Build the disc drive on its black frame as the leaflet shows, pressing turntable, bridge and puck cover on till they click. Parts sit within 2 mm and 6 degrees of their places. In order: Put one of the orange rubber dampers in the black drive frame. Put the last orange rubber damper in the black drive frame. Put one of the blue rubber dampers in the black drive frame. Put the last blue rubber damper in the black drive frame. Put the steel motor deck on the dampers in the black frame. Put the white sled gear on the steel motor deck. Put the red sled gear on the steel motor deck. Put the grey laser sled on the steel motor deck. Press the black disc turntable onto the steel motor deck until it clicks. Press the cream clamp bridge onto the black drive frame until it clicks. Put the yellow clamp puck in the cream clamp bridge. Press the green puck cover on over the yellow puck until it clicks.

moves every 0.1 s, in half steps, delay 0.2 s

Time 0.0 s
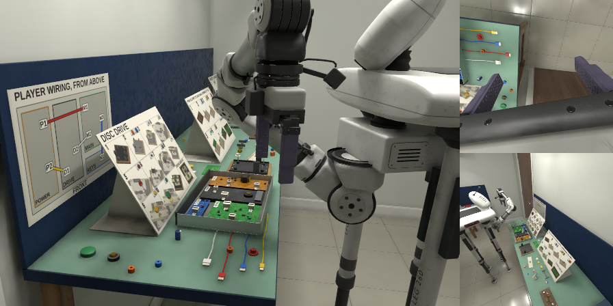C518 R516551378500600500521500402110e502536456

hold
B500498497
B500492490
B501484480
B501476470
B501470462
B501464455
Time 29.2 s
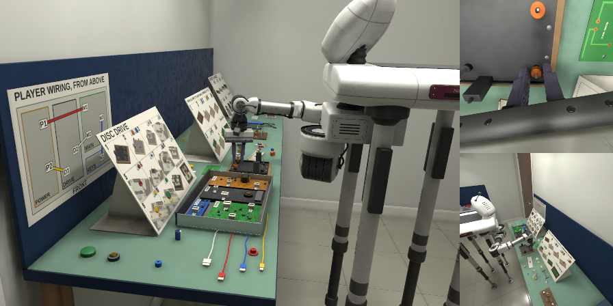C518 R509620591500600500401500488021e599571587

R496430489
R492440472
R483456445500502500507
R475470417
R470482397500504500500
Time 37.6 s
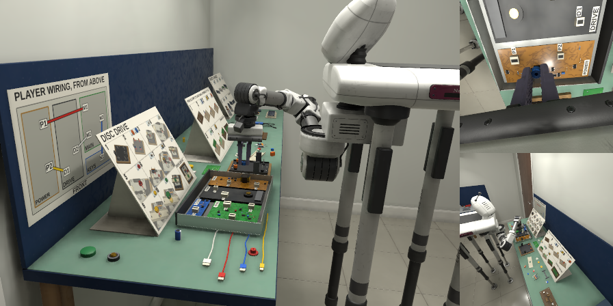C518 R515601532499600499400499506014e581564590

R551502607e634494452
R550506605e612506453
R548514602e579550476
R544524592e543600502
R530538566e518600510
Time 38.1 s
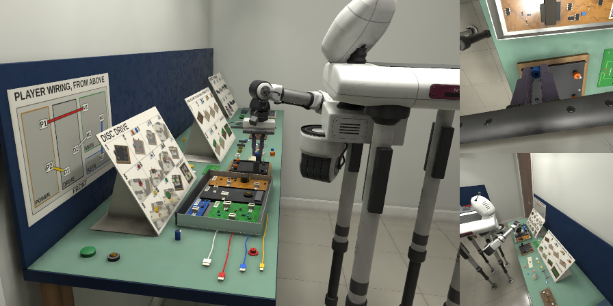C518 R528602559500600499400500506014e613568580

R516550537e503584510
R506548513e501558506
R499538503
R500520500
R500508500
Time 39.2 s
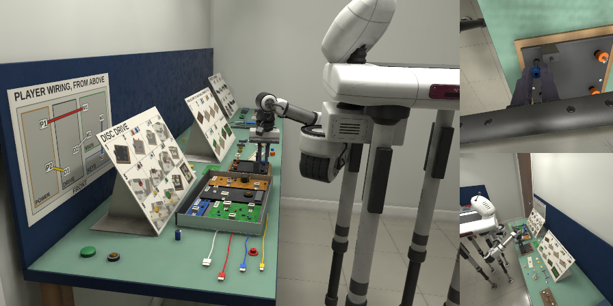C518 R532614568500600500400500506014e615588582

R500510500e495524503
R500510500e494516501
R500510500e500508500
R500512500e502512499
R500512500
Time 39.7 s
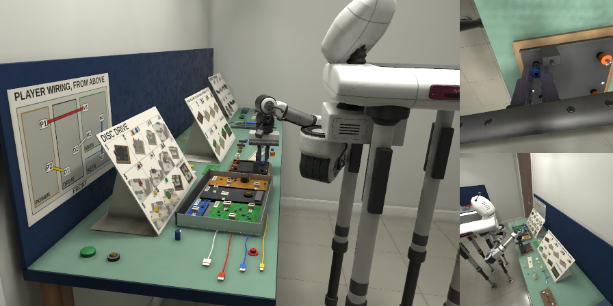C518 R532617568500600500400500506014e615592582

R500510500
R500512500
R500510500
R500508500
hold
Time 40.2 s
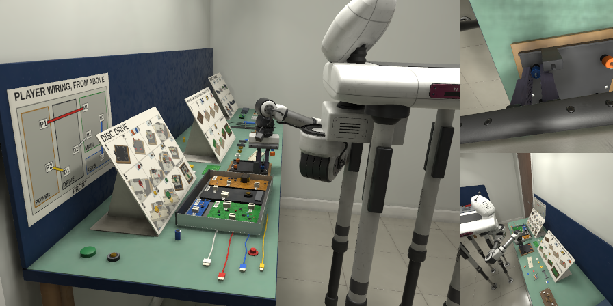C518 R532620568500600500400500506014e615594582

hold
R500502500500500500514
R500502500500500500508
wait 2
R500498500
R500488500
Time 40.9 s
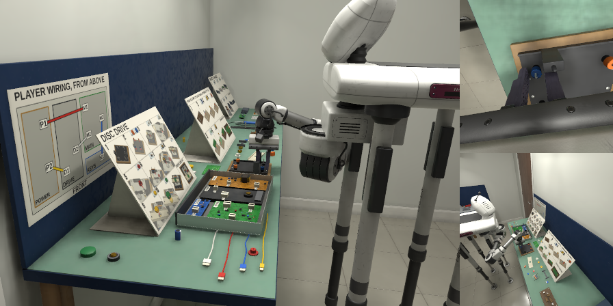C518 R532620568500600500400500506022e615594582

R500472500
R500448500
R499432503500502500500e497434499
R497434514500506500500e503424493
R496446533500512500507e505434490
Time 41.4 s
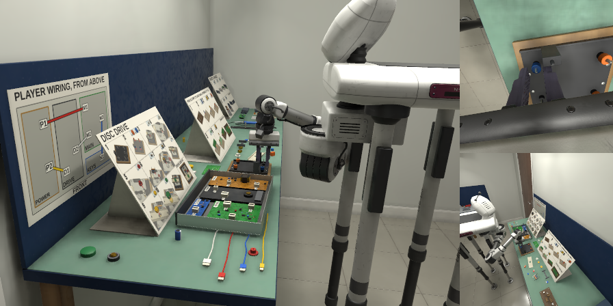C518 R532613568500600500400500506022e614587583

R493460562500518500500
R491474590500522500500e498470497
R488486608500524500500e499462494
R489494614500526500500e497450490
R497498614500526500500e496444489
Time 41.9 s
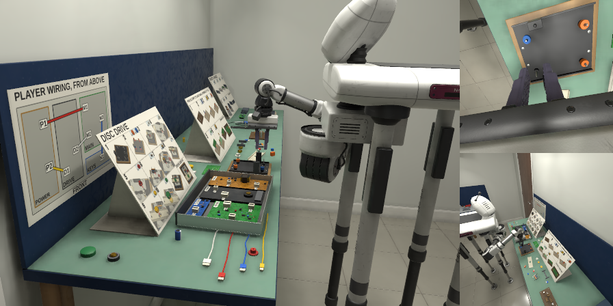C518 R530602583500600500402500520027e614575581

R504500615501526502500e495438484
R514500616503526501500e494456490
R524500614503526501500e488480500
R534500610502526499500
R544502607502526499500
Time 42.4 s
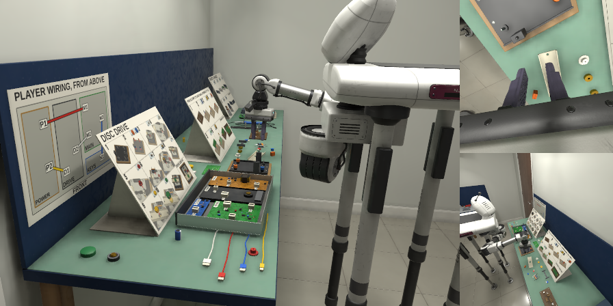C518 R531601611500600499409500541029e612563579

R552504602503526501500
R557506599503526501500
R560518595502526499500
R556534588500526500500
R545554571500524500500
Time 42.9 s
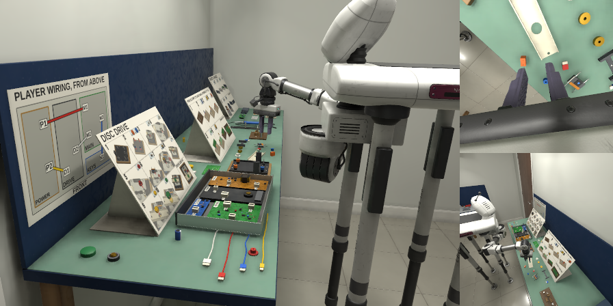C518 R543602638500600500421500561029e610565581

R533564550502520499500
R516558526502514499500
R506540510502510499500
R499520503
hold
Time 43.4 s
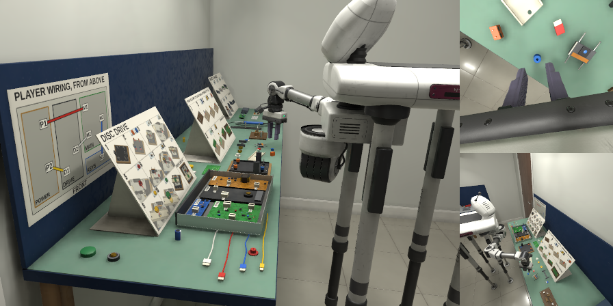C518 R551614651500600499433501574029e609571583

R500502500
hold
hold
R500508500
R499518498
R499532498
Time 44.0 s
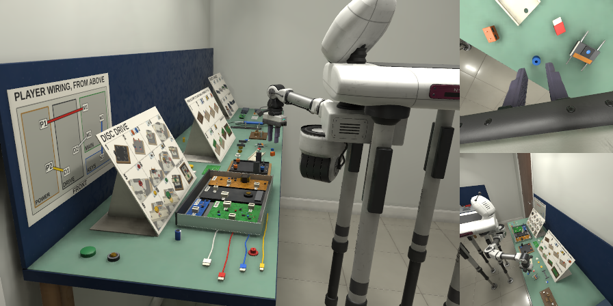C518 R551616651500600500434500575029e609572583

R500542500
R500538500
R500526500
R500516500
R500510500
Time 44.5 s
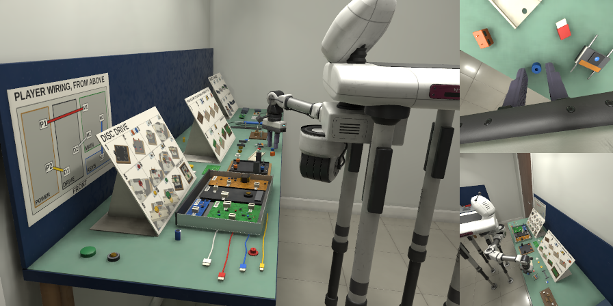C518 R551624651500600500434500575029e611576583

R500504500
hold
R500500500500500500471
hold
hold
hold
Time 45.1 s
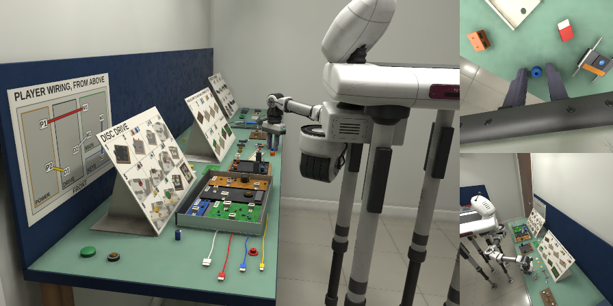C518 R551626651500600500434500575029e611576583

hold
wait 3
R496500498 B500500499
R487500494500498500500 B500500495
R474500488500496500500 B500500489
R466500483500494500500 B500500484
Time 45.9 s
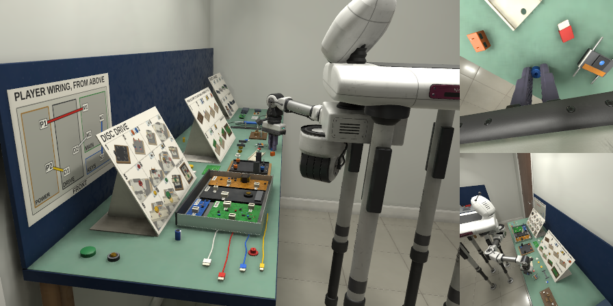C518 R551626651500600500434500575014e611576584

R464500482500492500500 B500500482
R464500482500492500500 B500500483
R469500484500494500500 B500500486
R479500489 B500500490
hold
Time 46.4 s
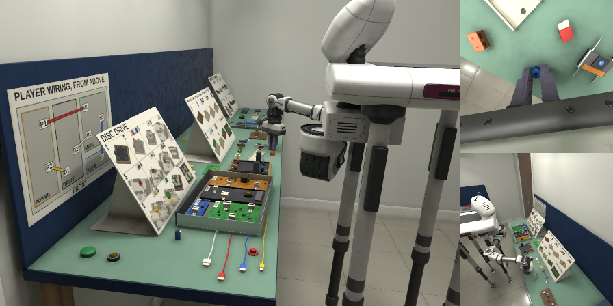C518 R551626651500600500434500575014e614576586

R497500499
hold
hold
hold
R500488500
R500470500
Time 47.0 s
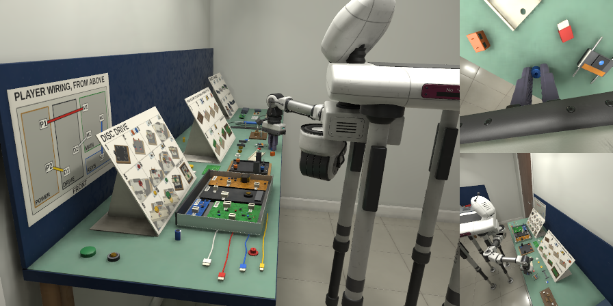C518 R551626651500600500434500575014e614576586

R498442497500494500500
R497422490500488500500
R491414470500480500500
R487420447500476500500
R480438421500472500500
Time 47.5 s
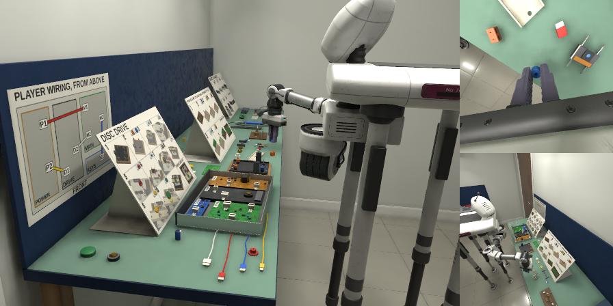C518 R550611649500600500428500570014e613569585

R476458402500470500500
R473478393497470499500
R470490389497470499500e525532494
R471498387497470499500e515564510
R471502387498470501500e507570515
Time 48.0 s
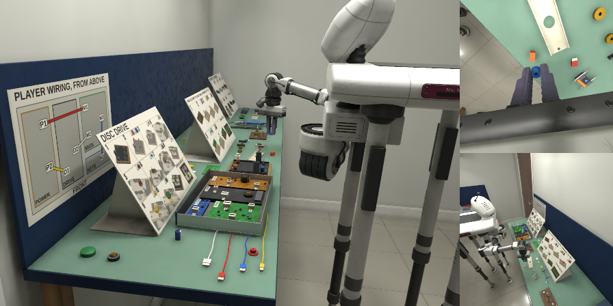C518 R544601625500600501413500549014e620566580

R471506387497470499500e502548511
R470510389497470499500e499522505
R472518395497470499500
R475526405498472501500
R483540433498480501500
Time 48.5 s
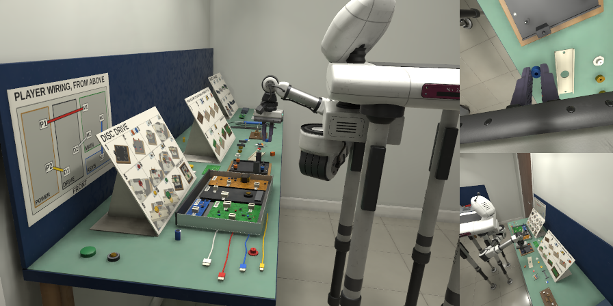C518 R537602597500600501403500525014e621576582

R490550464498486501500
R494548487
R498536497
R500520500
hold
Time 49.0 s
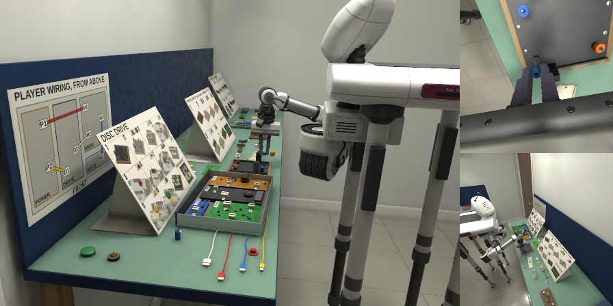C518 R535612587500600500401500514014e621582583

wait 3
R499502498
R499506498
R499510498
R500510500
R500512500
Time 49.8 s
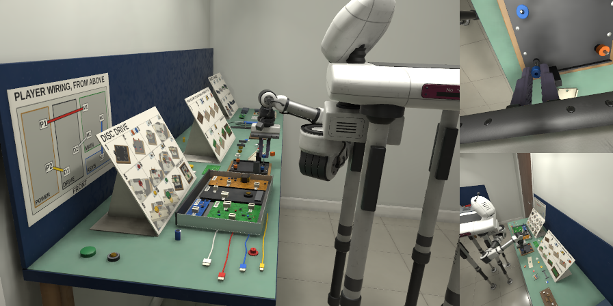C518 R535614587500600500401500514014e621583583

R500512500
R500512500e499520503
R500512500e496528505
R500512500e495520503
R500512500
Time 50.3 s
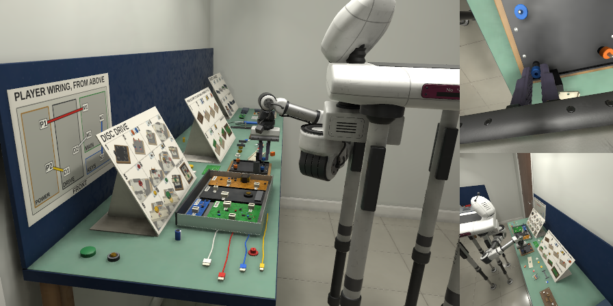C518 R535617587499600500401499514014e621588583

R500512500
R500510500
hold
hold
R500502500500500500514
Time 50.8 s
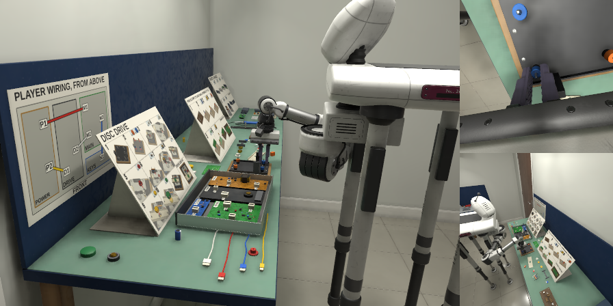C518 R535620587499600500401499514014e621589583

R500502500500500500508
hold
hold
hold
hold
hold
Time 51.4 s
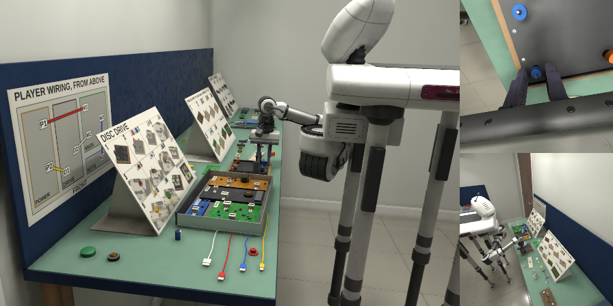C518 R535620587499600500401499514022e621590583

hold
R501492502
R500480500e503476498
R500460500e501456497
R500438500e498442497
R490432499e493418492
R475438497500498500500e485400490
